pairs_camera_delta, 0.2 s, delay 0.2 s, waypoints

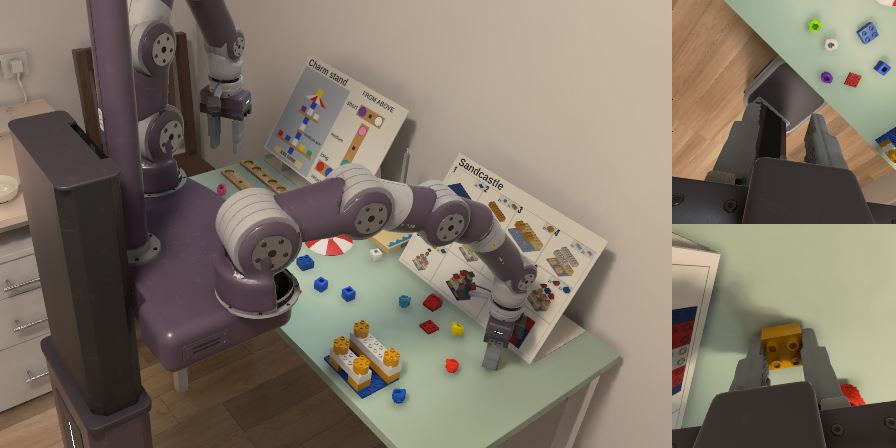R 322 275 1486, -8 83 55, -34 50 -80, 30. L -234 -171 1530, -7 82 57, 94 24 -23, 41. Base. Camera 1057, 7 -83 -56

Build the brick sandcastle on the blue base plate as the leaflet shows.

R: position x=+4 y=-43 z=-29 rotation rx=+0.1 ry=+0.1 rz=-0.1 grip=-30 | L: position x=+0 y=+0 z=+0 rotation rx=-0.5 ry=+0.0 rz=+0.0 | base forward=+0 left=+0 turn_left=+0.0
